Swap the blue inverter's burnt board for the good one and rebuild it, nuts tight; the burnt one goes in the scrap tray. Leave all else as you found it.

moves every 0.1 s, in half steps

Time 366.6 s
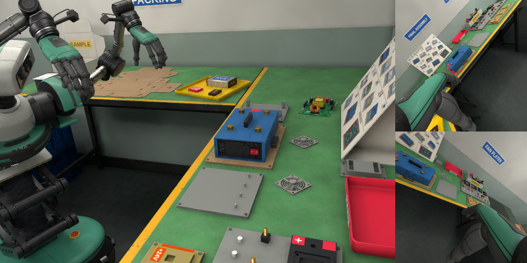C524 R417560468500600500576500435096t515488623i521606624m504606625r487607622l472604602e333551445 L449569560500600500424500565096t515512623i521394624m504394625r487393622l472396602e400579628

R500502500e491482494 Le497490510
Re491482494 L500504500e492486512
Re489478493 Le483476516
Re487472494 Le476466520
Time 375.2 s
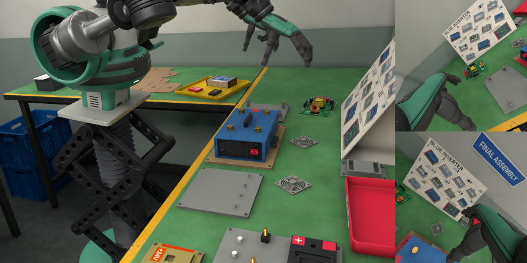C524 R559560490500600500594500466096t515488623i521606624m504606625r487607622l472604602e476510435 L557569587500600499406500535096t515512623i523394624m506394625r490460574l479462576e464524644

hold
Lr500500498l500498495
Lr500500498l500499497
Ri501500500r500489501l500498501 Lr500500498l501500498
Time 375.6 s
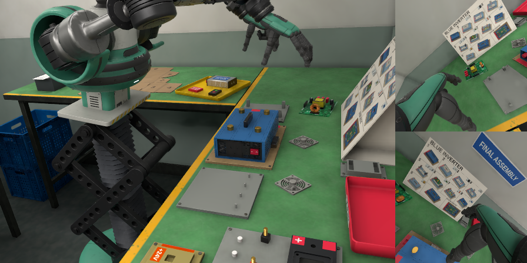C524 R559560490500600500594500466096t515488623i521606624m504606625r487606622l472604602e476510435 L557569587500600499406500535096t515512623i523394624m506394625r490460569l478461560e464524644

Ri502500500m501500500r500458494l502476507 Lr500500498
Ri502500500m502500500r502437467l506446496 Lr500500498
Rm502500500r503451448l507440468
Rl505463455 Lr500499499
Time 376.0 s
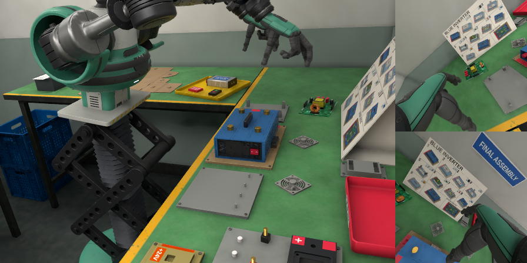C524 R559560490500600500594500466096t515488623i523606624m506606625r490540580l478540585e476510435 L557569587500600499406500535096t515512623i523394624m506394625r490461567l479461560e464524644

Rl501490466
hold
Rr500500498l500502495
R499500502r500501496l501501497
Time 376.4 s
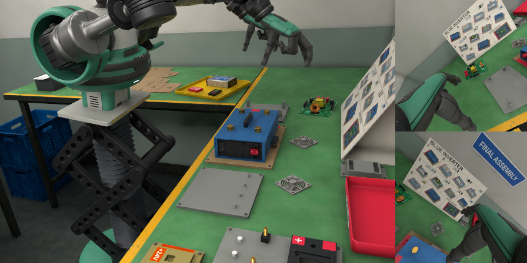C524 R559560490500600500594500466096t515488623i523606624m506606625r490539569l478539561e476510435 L557569587500600499406500535096t515512623i523394624m506394625r490460566l479461560e464524644

R496502505506502502500r500501496
R494506513514506502500r500500498l500500499
R490510522524510504500r500500499e501506496
R487514534531512506500e499504496
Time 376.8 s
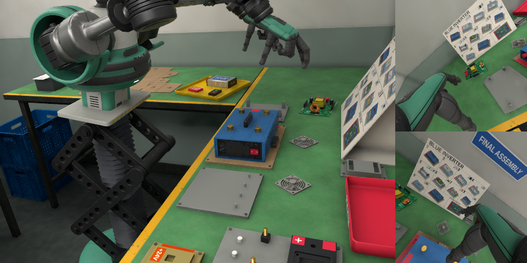C524 R557561493498599511592506462096t515488623i523606624m506606625r490540566l479539560e476511434 L557569587500600499406500535096t515512623i523394624m506394625r490460566l479461560e464524644

R482514543541518511500e499504496
R478514552550524514500e497510489
R474508559559530518500e498514485
R470504564566536524500e498516485
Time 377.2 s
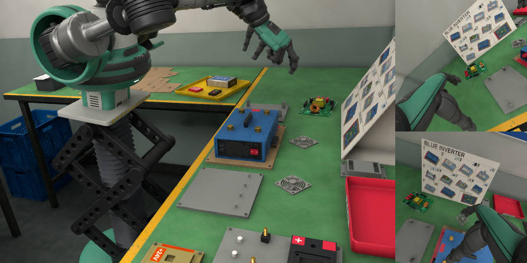C524 R552563506493588547583531453096t515488623i523606624m506606625r490540566l479539560e476513432 L557569587500600499406500535096t515512623i523394624m506394625r490460566l479461560e464524644

R467498570571542530500e498520485
R468488572577548538500e495518482
R470476571581554545500e495520482
R471468567584558556500e493524479
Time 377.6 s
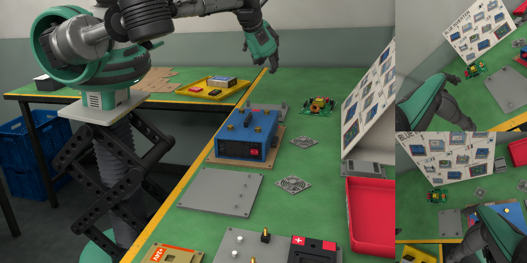C524 R546559522497550587551575458096t515488623i523606624m506606625r490540566l479539560e475516429 L557569587500600499406500535096t515512623i523394624m506394625r490460566l479461560e464524644

R475456560586562565500e493526479
R482450549587566577500e493528479
R489442539586568588500e491526479
R497440526588568596500e488526476
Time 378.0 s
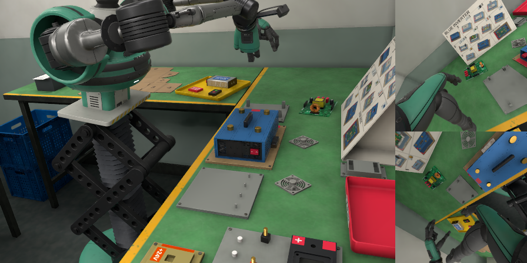C524 R544547532529500596488599503096t515488623i523606624m506606625r490540566l479539560e473521425 L557569587500600499406500535096t515512623i523394624m506394625r490460566l479461560e464524644

R505432514592568604500e486524475
R518420495594570602500e479512471
R533414472595570594500e472500467
R543424449590572589500e470498467
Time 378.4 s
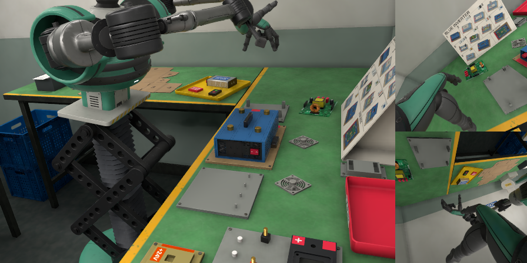C524 R551531528577485562451550572096t515488623i523606624m506606625r490540566l479539560e470523420 L557569587500600499406500535096t515512623i523394624m506394625r490460566l479461560e464524644

R546446430588572586500e466494466
R542468416586572588500
R534496406584570589500
R522520402580570586500e468498473
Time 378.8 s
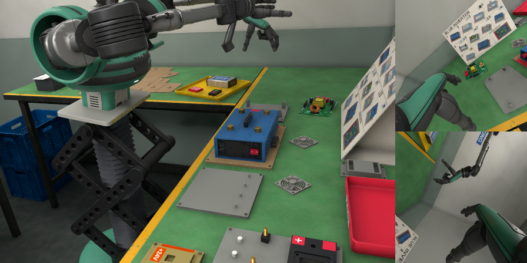C524 R559527510597520517488475596096t515488623i523606624m506606625r490540566l479539560e463521414 L557569587500600499406500535096t515512623i523394624m506394625r490460566l479461560e464524644

R509542399575570583500e469494477
R494558401569570581500e467492477
R476568406564570578500e468492479
R459576414557568573500e470492481
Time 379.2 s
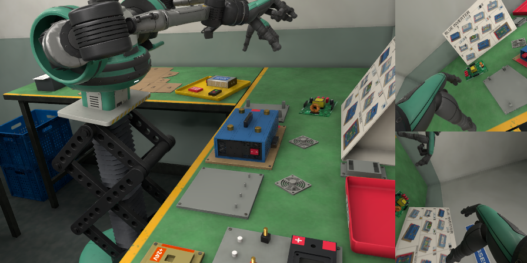C524 R557541489574568495553447566096t515488623i523606624m506606625r490540566l479539560e456520409 L557569587500600499406500535096t515512623i523394624m506394625r490460566l479461560e464524644

R446578423548566567500e473494484
R435574433541564563500e473490484
R427570441534560557500e475488485
R425562448528554551500
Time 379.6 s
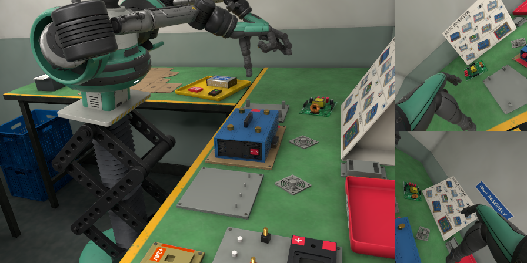C524 R542557476536593495592466520096t515488623i523606624m506606625r490540566l479539560e451519405 L557569587500600499406500535096t515512623i523394624m506394625r490460566l479461560e464524644

R427552455521548545500
R431544465516542542500
R437536472511536536500e489494495
R448526478507530529500e490490497 Le498494499
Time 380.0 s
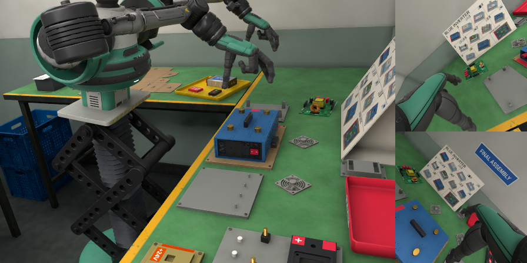C524 R528566469509600499599491490096t515488623i523606624m506606625r490540566l479539560e447519403 L557569587500600499406500535096t515512623i523394624m506394625r490460566l479461560e464524644

R459518485503522519500
R472514490502514515500
R485504494502508509500
hold
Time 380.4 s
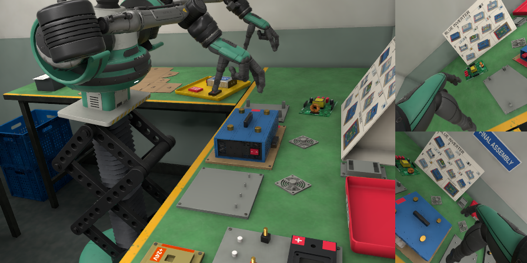C524 R522569467500600501598500481096t515488623i523606624m506606625r490540566l479539560e445518403 L557569587500600499406500535096t515512623i523394624m506394625r490460566l479461560e464523643

hold
hold
R499506504498508499500t500504501i500493501m500496500 L498504485500508500500t500496501i500507501m500504500
R497512510498518499500t500509501i500487501m500491500 L497508466500518500500t500491501i500512501m500509500
R496520515501530498500t500511501i500486501m500488500 L494516438500528500500t500489501i501514500m500512500
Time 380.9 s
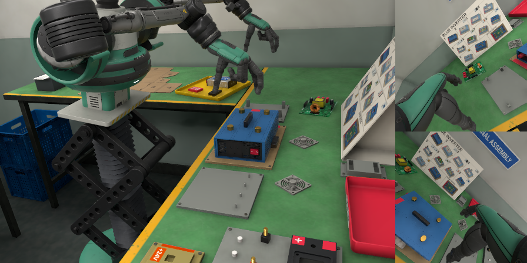C524 R522570468500600500597500475092t515492624i523597625m506602625r490540566l479539560e447518404 L557570584500600499408500540092t515508624i523402625m506398625r490460566l479461560e465524643

R497522520501536498500t500513500i501489500m500488500 L492522417500534500500t500487500i501512500m500512500
R494530523500538500500t500512500i501489500m500488500 L489526402500536500500t500488500i500512500m500512500
R492538529500538500500t500512500i500489500m500488500e556498538 L489528395500536500500t500488500i500513500m500512500
R492542531500538500500t500513500i500489500m500488500e557498542 L488528393500536500500t500487500i500512500m500512500
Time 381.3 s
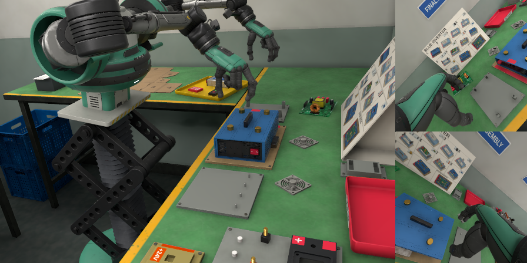C524 R521576472500600500587500451061t515508624i524582626m506586625r490540566l479539560e457518410 L555575566500600500420500561060t515492624i524419625m506414625r490460566l479461560e476529641

R491542533498540499500t500512500i500488500m500488500 L488528391500538500500t500488500i500511500m500512500
R489542532498540499500t500510500i500494500m500488500 L488528391500538500500t500490500i500505500m500512500
R490542530500540500500t500508500i500495500m500495500 L488530391500536500500t500492500i500504500m500505500
R493536525500538500500t500502500m500496500 L490528394500536500500t500498500m500504500
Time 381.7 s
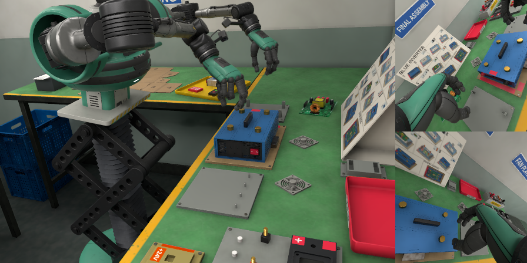C524 R519585479501600500571499429035t515521624i524572626m506572625r490540566l479539560e468520419 L552580544500600500439500579035t515479624i524429625m506428625r490460566l479461560e491538634

R494528521500538500500t500499500m500499500e539504546 L488528391500536500500t500501500i500501500m500501500e571542445
R495520517500532500500t500505499i499496499m500495499r500500499l500500499e530488541 L488528393500536500500t500494499i499504499m500505499r500500499l500499499e569536436
R496516514500526500500t500502500i500500499m500499500r499500500l501500500e522488533 L488526393498536499500t500498500i499500500m501501500l500499500
R498508508500514500500t500505499i500498499m500498499r500500499 L489526397498536499500t500495499i500502500m500502499
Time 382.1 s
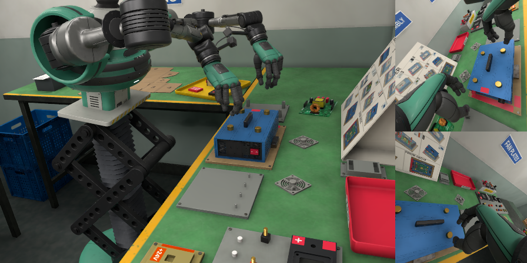C524 R518590482501600499553499415029t515525624i523568625m506569625r490540566l479539559e475520427 L550586523499600500461499592028t515475624i523432625m506431625r490460566l479461559e506546621

Rt500499500i500502500m500501500r500500501 L488524406500536500500t500501500i501498500m500499500
L491518427500538500500
L493512450498538499500
L496506476498546499500
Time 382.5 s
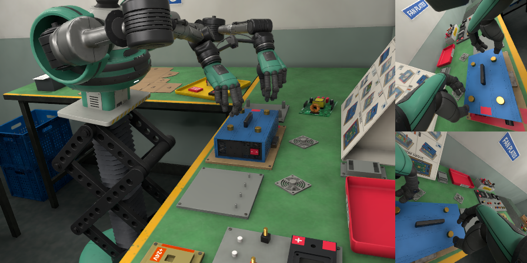C524 R518590483501600499551499414031t515524624i523570625m506569625r490540567l479539560e475520428 L548590507500600500486500599030t515475624i524430625m506431625r490460566l479460560e514551608

L498502493500558500500
Rr500500499 L502498501500574500500
L502500501500588500500
L501498498500596500500
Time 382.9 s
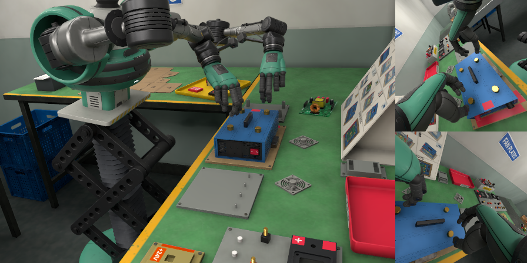C524 R518590483501600499551499414031t515524624i523570625m506569625r490540566l479539560e475520428 L548590506500600500534500594030t515476624i524430625m506431625r490460566l479460560e518554599

L499498498500598500500e528492419
L498498499499596502500
L500500500502596501500
L500500500502596501500
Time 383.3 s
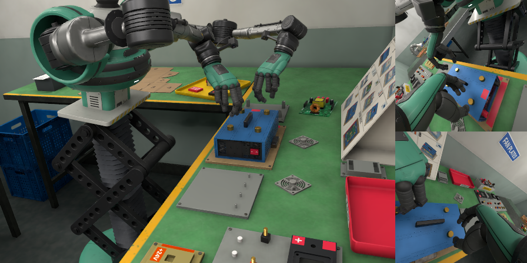C524 R518590483501600499551499414031t515524624i523570625m506569625r490540566l479539560e475520428 L548590506500600500585500552030t515476624i524430625m506431625r490460566l479460560e523552582

L500498500500594500500e514462417
L500498500500582500500e512450435
L502498501501564498500e507452452
L499500502502536499500
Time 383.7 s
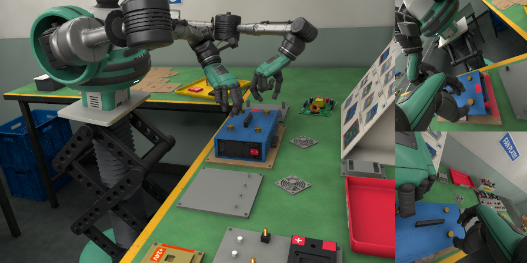C524 R518590483501600499551499414031t515524624i523570625m506569625r490540566l479539560e475520428 L548590506500600500600500498030t515476624i524430625m506431625r490460566l479460560e525544568

L499500502502514501500
hold
R500500500 L500500500500500500500
hold
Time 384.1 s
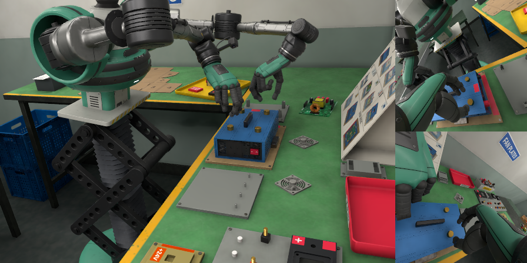C524 R518590483501600499551499414031t515524624i523570625m506569625r490540566l479539560e475520428 L548590506500600500600500491030t515476624i524430625m506431625r490460566l479460560e525543567

R498506499500506500500 L498504499500506500500e501492498
R500516500500516500500e510492517 L498514499500514500500e501488490
R500526500500526500500e515492527 L501524498500524500500e499486481
R502532501500530500500e517504528 L501532498500532500500e496488476
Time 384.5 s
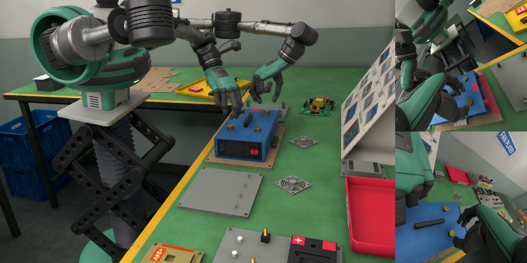C524 R518593483500600499542499409031t515524624i523570625m506569625r490540566l479539560e477519431 L548593506500600500598500483030t515476624i524430625m506431625r490460566l479460560e525541565

R499534502500534500500 L501534498500536500500e494494476
R500532500500536500500 L499530498500536500500e494500478
R498528499500534500500 L498526499500534500500e498500479
R498524499500530500500 L500522500500530500500e497494481
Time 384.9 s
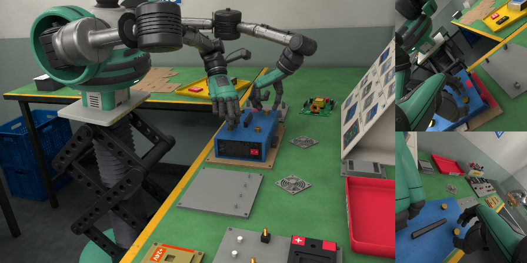C524 R518600483500600500520499402031t515524624i523570625m506569625r490540566l479539560e480524435 L548599506500600500591500459030t515476624i524430625m506431625r490460566l479460560e525541560

R499516502500522500500 L500514500500522500500e498492485
R500506500 L500504500
R500500500500504500500
hold
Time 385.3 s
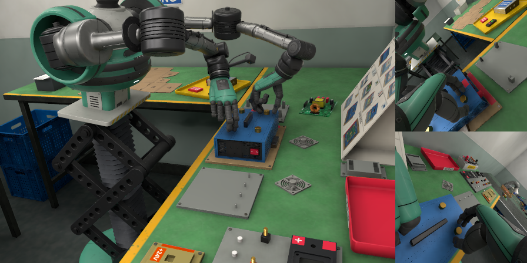C524 R518602483500600499509499400031t515524624i523570625m506569625r490540566l479539560e481526436 L548601506500600500587500450030t515476624i524430625m506431625r490460566l479460560e525540558

hold
Rt500502500i500499500m500498500 L500500500t500498500i500501500m500502500
R499500502500498500500t500504500i500497500m500496500 L501500498t500496500i500504500m500504500
R498500501500496500500 L501500498500498500500
R498500501500492500500t500503500i500497500m500496500 L500500500500492500500t500497500i500504500m500504500
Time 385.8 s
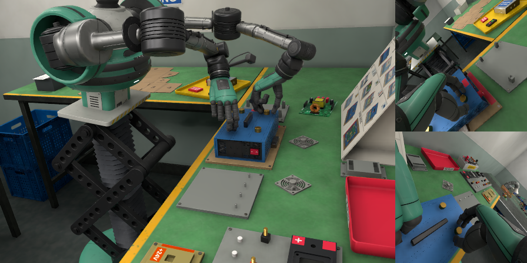C524 R518602483500600499510500401025t515527624i523568625m506566625r490540566l479539560e481526437 L548602505500600500587500451024t515473624i524433625m506434625r490460566l479460560e525540558

R500498500500480500500t500503500i500497500m500496500 L500500500501480498500t500497500i500504500m500504500
R500498500500462500500t500503500i500497500m500496500 L500500500501462498500m500504500
R500500500500436500500t500503500i500497500m500496500 L500498500498436499500t500497500i500504500m500504500
R498500499500414500500t500503500i500497500m500496500e470468457 L499498502498414499500t500497500i500504500m500504500e507504566
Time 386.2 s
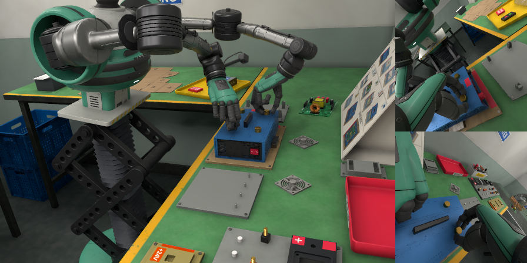C524 R518602483500600499535499406017t515530624i523564625m506561625r490540566l479539560e479524433 L548602505500600500597500475017t515470624i524437625m506438625r490460566l479460560e525541562

R500498500500402500500t500503500i500497500m500496500 L499500502498402499500t500497500i500504500m500499500
R498498499500402500500t499499500i500497500m500501500e452468441 L499498502498400499500t500497500i499498500
R498498499500416500500i500497500 L500498500498414499500t500497500
R500498500500434500500i500496500 L500498500498434499500t500497499i499502499m500502499e497496564
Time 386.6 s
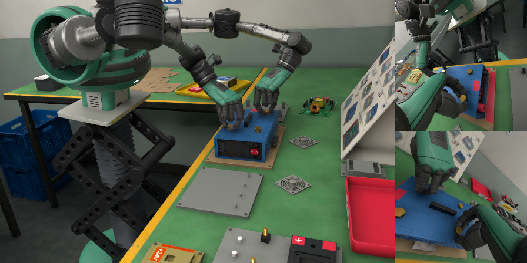C524 R517602483500600499585499447015t515531624i524561625m506560625r490540566l479539560e471518423 L548601506501600500592499539014t515467624i524437625m506437625r490460566l479460560e525542579

R500500500500462500500t500505499i500499499m500497499 L500500500499464502500t501489497i499509498m500507498r500500498l500500498
Rt502515496i499495498m500492497r500500498l500500498 L500500500499486502500t501484495i499512497m500509497r500500497
Rt502522493i498492497m500489496r500500497l500500497 Lt501487496i499510498m500506498r500500497l501500497
Rt502519493i498491497r500500497 L500498500t502485495i498510497m500506498r500500497
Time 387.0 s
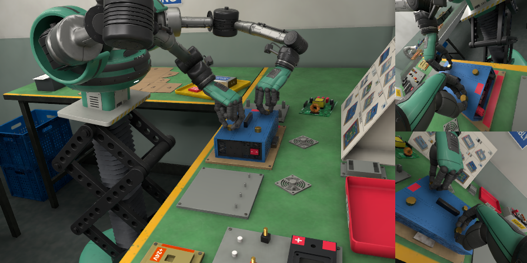C524 R517602483501600499593499462010t515534624i523559625m506559625r490540564l479539558e468517419 L548601506499600500585500553010t515465624i524440625m506441624r490460563l479460557e525541583

Rt502519493i499491497m499490496r500500497l501500497 Lr500500497l501499498
R500500500502488501500t502520492i499490496m499489495r500500497 L500500500500488500500r500500497l500500498
R500498500502468501500r500500497l501501498e475490477 L500500500501466498500r500500497l500500498
R501498498500442500500i498491497r500500497l500500498 L499500502499440498500
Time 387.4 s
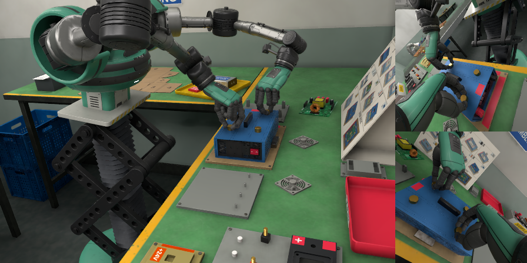C524 R517602483500600500596500471009t515535623i524559624m505558625r490540561l479540555e465517417 L548601506500600501579500561010t515466624i524440625m507441625r490460560l479460555e524542586

R500500500500418500500l500500498e445486458 L499500502499418498500t503485494r500499497l500499498e481490578
R500500500500402500500t501522492m500489495r500501497l500500498 L501500502498404499500t503483493m499505497l500499498
R500500500499396502500i498490496l500501498e451470474 L501500502498398499500t503481493i498511496m499507497l500499498
R500500500500410500500 L500500500498410499500t503479492i498513495m499508496r500499499l500499498
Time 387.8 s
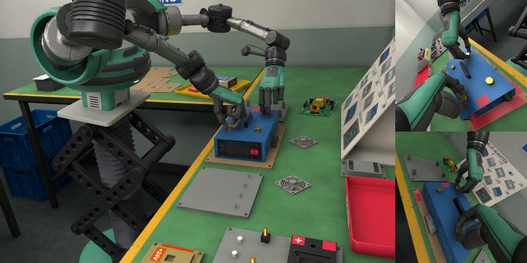C524 R517602482500600499595500533009t516535624i524559625m505558625r491540557l479540552e455513410 L548601506500600501528499596009t515465623i524440625m506442624r490459557l478459552e520539601

R500500500502436501500e491454512 L500498500498434499500t503478491
R500500500502454501500r499502499l500501499 L501498498498454499500i497513495r499498499
R500500500500460500500 L501498498498462499500
R500500500500462500500e509474521 L501498498500462500500e495482509
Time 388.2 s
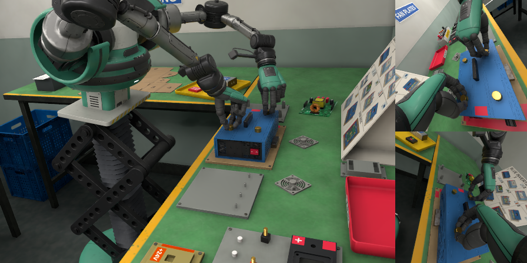C524 R517602482500600500575500566009t515535624i523559624m505558625r490542556l478541551e455504414 L548601506500600500490500600008t515465624i524440625m505443624r490457556l478458551e517536607

R502500501500462500500e500530485 L501498498500460500500
R501500502500454500500e484590446 L501498498500454500500t502481493i498511496m500505498
R500498500500444500500e484622444 L501500498500444500500t502479492i497512496m500506497e496514507
R500498500500438500500e492620461 L501500498500438500500t503478491m500507497e496536505
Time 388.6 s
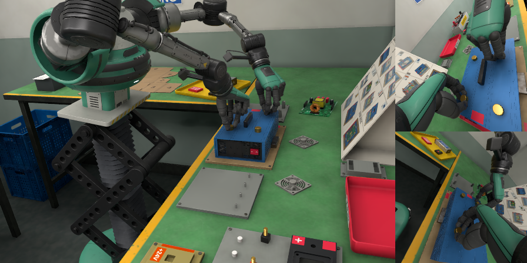C524 R518601483501600499552500586009t515534624i523558624m505558625r490542556l478541551e453516408 L548601506500600500460500592009t515466624i524441625m505442624r490457556l478458551e516534608

R501500498499426502500 L500500500500426500500e500550494
R501500498499410502500 L500500500502410501500i498512495
R500500500500398500500 L501500498501400498500
R500500500502396501500 L501500498501396498500
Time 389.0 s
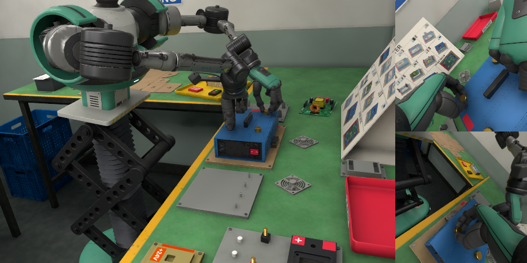C524 R518601482501600499496501600009t515534624i523558624m505558625r490542556l478541551e459531409 L547602506500600500416500555008t516465624i524441625m505442624r490457556l478458551e518542605

R500500500502408501500 L502500499501408498500e527516431
R500500500499426502500 L502500499500424500500
R499500502498454499500e535500532 L502500499502452499500
R499500502498480499500
